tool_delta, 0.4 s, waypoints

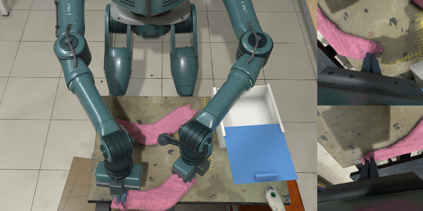R -102 978 412, -2 98 -18, 99 0 -11, 3. L 85 979 475, 0 100 0, 65 0 76, 4. Base. Camera 994, 0 81 59, 100 0 0

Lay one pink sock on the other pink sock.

R563485420505481507497 L540544430500500507501 B500500500
